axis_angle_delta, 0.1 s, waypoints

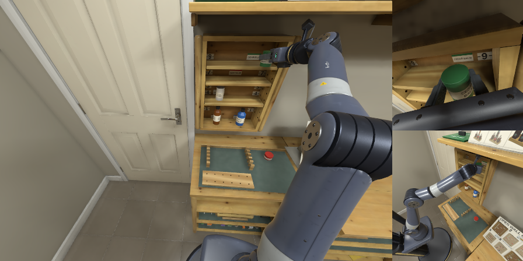R 741 41 1434, 82 51 -26, 53 -85 1, 47. Base. Camera 23 175 1563, 73 20 -65, 26 -97 0

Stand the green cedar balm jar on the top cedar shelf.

position: 3.9 2.7 0.1; rotation: 0.42 -0.87 -0.26 0.2; gripper: 3.7
base: 0.0 0.0 0.0
